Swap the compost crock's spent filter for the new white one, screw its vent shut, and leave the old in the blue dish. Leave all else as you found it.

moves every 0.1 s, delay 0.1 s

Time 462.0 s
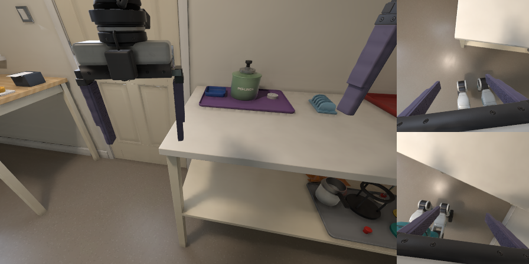C534 R576530310500600500600500508128e610486247 L472550318500600500600500508128e412495275 E495534

hold
R500498500 L500498500
R500494500e500494500 L500493500e500494500
R500487500e500486500 L500487500e500486500
R500481500e500481500 L500482500e500481500
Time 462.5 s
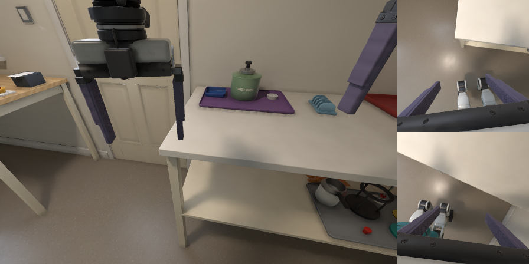C534 R576530310500600500600500508128e609487247 L472549318500600500600500508128e412495274 E495534

R500477500e499479500 L500477500e501479500
R500475500e498478500 L500475500e501479500
R500476500e499478500 L500476500e501479500
R500479500e500479500 L500479500e500479500
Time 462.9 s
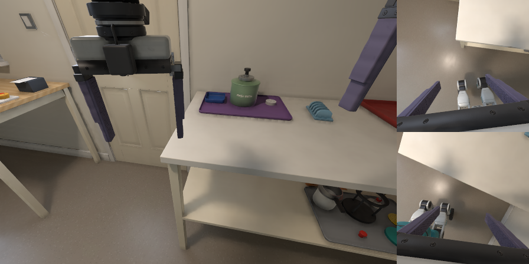C534 R576528310500600500600500508128e609487247 L472548318500600500600500508128e412495274 E495534

R500480500e500480500 L500480500e500479500
R500480500e500480500 L500480500e500480500
R500481500e501480500 L500481500e500480500
R500480500e500479500 L500480500e500479500
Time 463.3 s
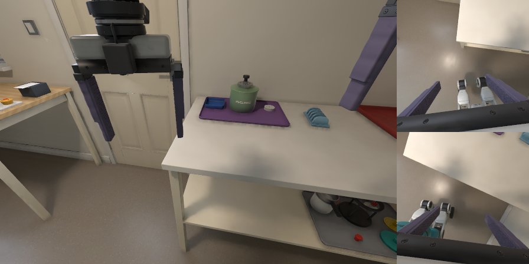C534 R576528310500600500600500508128e609487247 L472548318500600500600500508128e412495274 E495534

R500479500e500479500 L500480500e500479500
R500479500e500479500 L500479500e500479500
R500480500e500480500 L500479500e500479500
R500481500e501480500 L500480500e500480500
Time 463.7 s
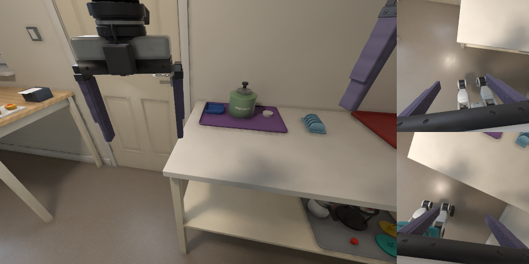C534 R576528310500600500600500508128e609487247 L472548318500600500600500508128e412495274 E495534

R500480500e500480500 L500480500e500480500
R500481500e501480500 L500482500e500481500
R500486500e502482500 L500486500e499482501
R500493500e502488500 L500493500e499488501
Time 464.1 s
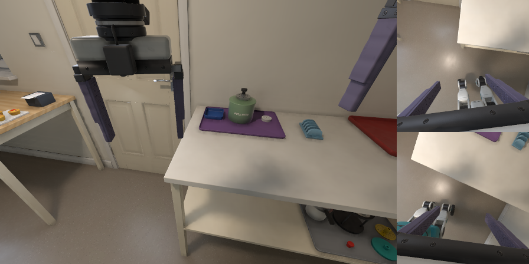C534 R576529310500600500600500508128e609487247 L472549318500600500600500508128e412495274 E495534

L500498500
hold
R500499500
hold
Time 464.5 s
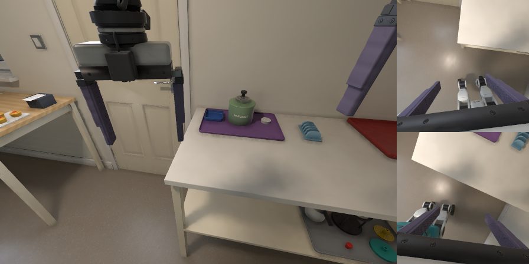C534 R576530310500600500600500508128e610486247 L472550318500600500600500508128e412495275 E495534

hold
B504500500
B515500500
B531500500
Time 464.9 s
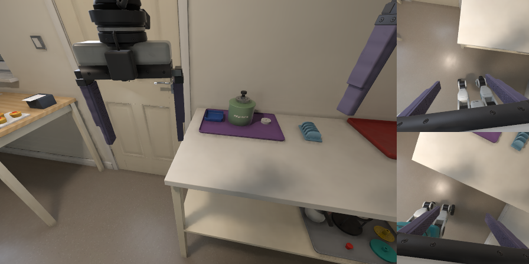C534 R576530310500600500600500508128e610486247 L472550318500600500600500508128e412495274 E495534

B545500500
B552500500
B553500500
B547500500
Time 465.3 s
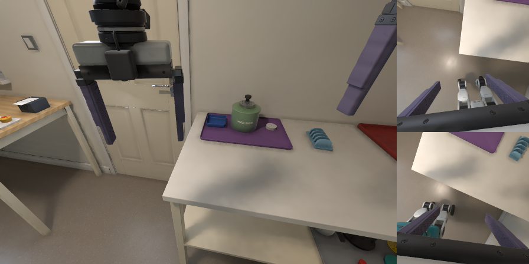C534 R576530310500600500600500508128e610486244 L472550318500600500600500508128e412494271 E495534

B536500500
B520500500
B506500499
B499500495
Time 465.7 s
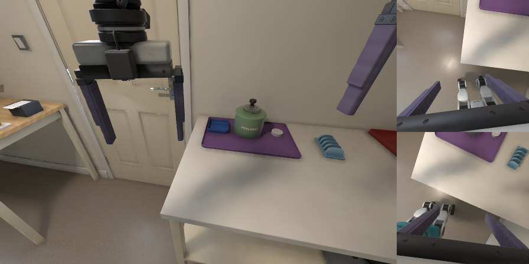C534 R576530310500600499600500508128e610486246 L472550318500600500600500508128e412494273 E495534

B500500488
B504500481
B506500474
B507500468
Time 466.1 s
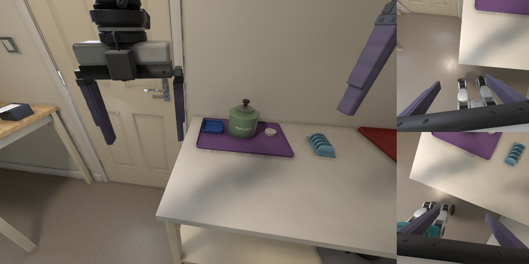C534 R576530310500600500600500508128e610486247 L472550318500600500600500508128e412495274 E495534

B509500462
R501500499 L501500500 B510500456
B511499450
R501500500 B512499444
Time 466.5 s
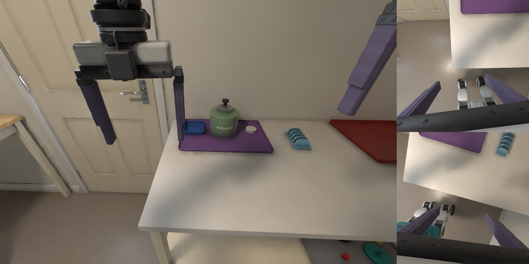C534 R576530310500600500600500508128e609486249 L473550318500600500600500508128e411495272 E495534

B513499440
L501500500 B513499435
B514499431
B515499428
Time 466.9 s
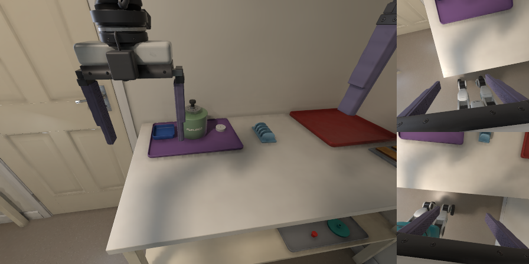C534 R576530310500600500600500508128e609486249 L473550318500600500600500508128e411495272 E495534

B516499425
B517499421
R501500499 B517499419
B517499418
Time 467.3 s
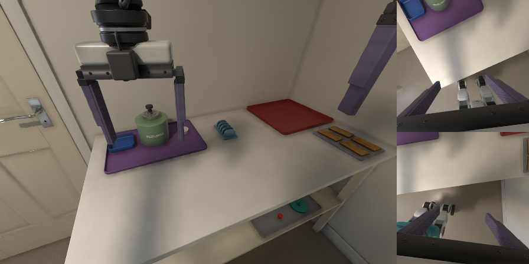C534 R576530310500600500600500508128e609486249 L473550318500600500600500508128e411495271 E495534

B517499417
B518499416
B518498416
B518498417
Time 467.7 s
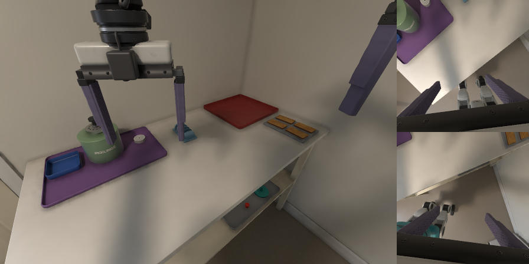C534 R576530310500600500600500508128e609486249 L473550318500600500600500508128e410495271 E495534

B517499418
B517499419
B516499421
B516499424
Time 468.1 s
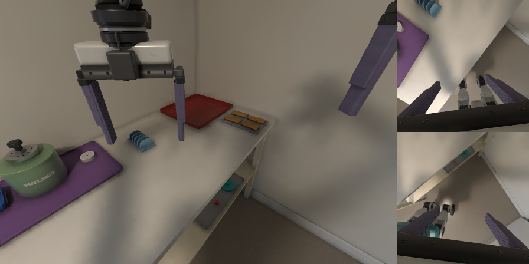C534 R576530310500600500600500508128e610486247 L473550318500600500600500508128e412495275 E495534

R500500500 B515499428
B515499432
B514499436
B512499440
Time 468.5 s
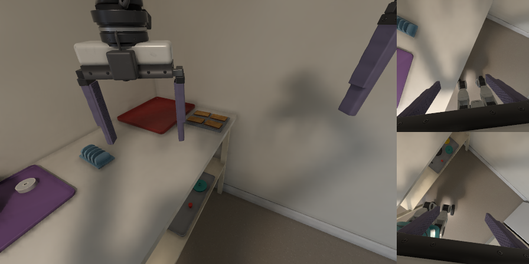C534 R576530310500600500600500508128e609486249 L473550318500600500600500508128e411495272 E495534

B511499444
L500499499 B510500450
R499500500 B510500456
L499500500 B508500462
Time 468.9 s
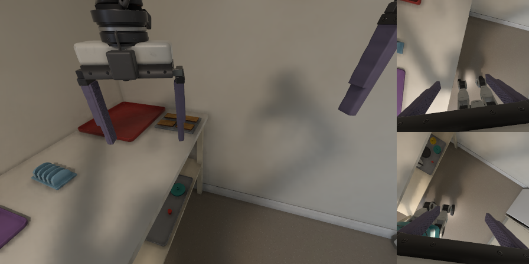C534 R576530310500600500600500508128e609486248 L473550318500600500600500508128e411495273 E495534

R499500501 B507500468
B505500474
B504500481
L499500500 B503500488
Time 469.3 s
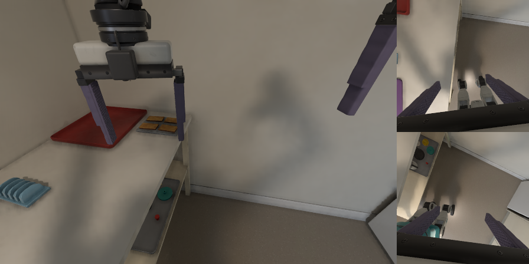C534 R576530310500600500600500508128e609486248 L473550318500600500600500508128e412495274 E495534

hold
L499500500
hold
hold
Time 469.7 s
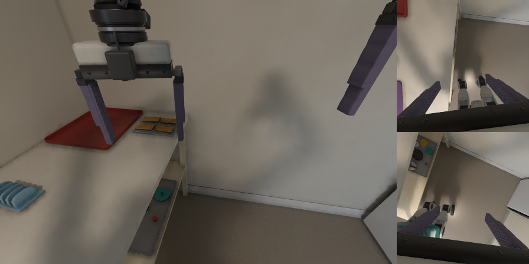C534 R576530310500600500600500508128e610486247 L472550318500600500600500508128e412495275 E495534

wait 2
E511500
E534498
E565497
E597495
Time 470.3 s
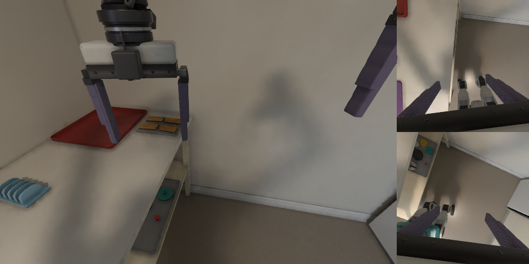C534 R579530306500600500600500503128e610486242 L476550319500600500600500503128e414495279 E498534

E624495
E643494
E652493
E652493
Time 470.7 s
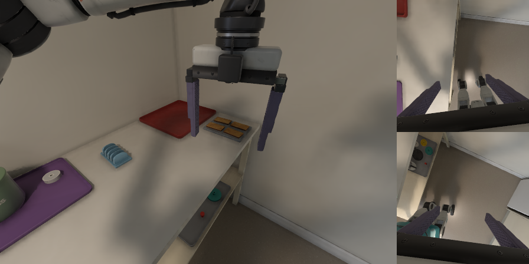C533 R606531260500600500590500456128e604487188 L521550318500600500590500456128e447495312 E526533

E642493
E622495
E594496
E559497
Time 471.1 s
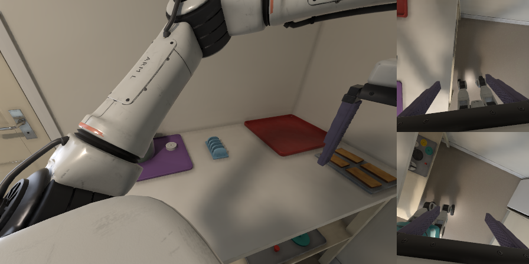C531 R604531190500600500547500412128e560487134 L570551288500600500547500412128e506496326 E562531

hold
hold
hold
hold
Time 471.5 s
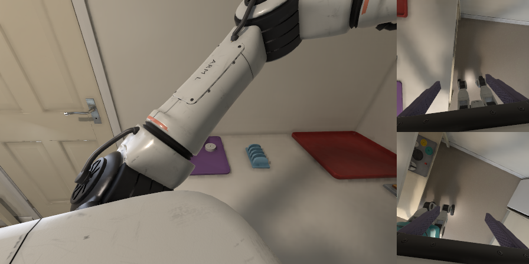C530 R594532169500600500528500404128e540487123 L580551272500600500528500404128e526496322 E573530

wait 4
L500501501499500500500
L500503503496500501500
L500506505494500501500e501514514
L501508508492500501500e501520519
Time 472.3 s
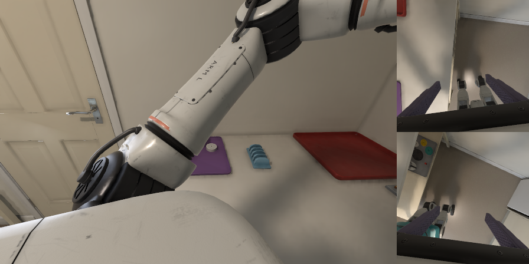C530 R594532169500600500528500404128e539487123 L580552272499600498528498404128e526497324 E573530

L501510511490500502500e500524523
L500511514489499502500e497527526
L500514518488498502500e494532528
L499516522487496502500e490536530
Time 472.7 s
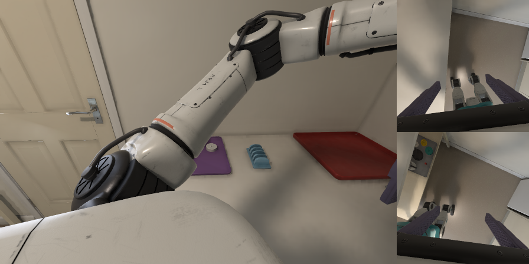C530 R594532169500600500528500404128e539487123 L581556277497599483529485405128e525507333 E573530

L498518528486495501500e485540532
L497520533487494501500e479540531
L494523539488492501500e474542529
L491526544489490500500e466543528
